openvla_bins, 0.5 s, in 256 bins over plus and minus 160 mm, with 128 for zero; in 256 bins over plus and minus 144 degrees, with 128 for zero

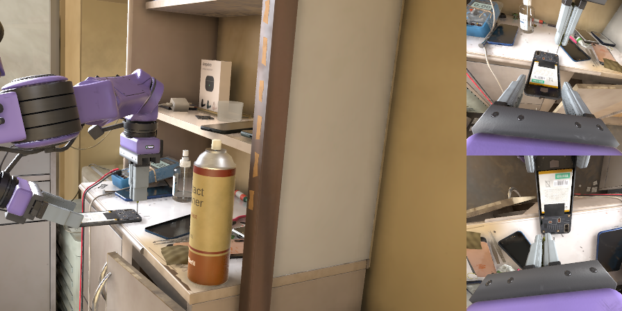R -196 79 1037, -6 98 19, -55 -20 81, 7. L -326 117 1010, 78 38 50, 45 20 -87, 72. Camera 350, 7 -98 -19

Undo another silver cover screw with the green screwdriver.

128 130 127 125 182 138 1 128 128 128 128 128 128 188
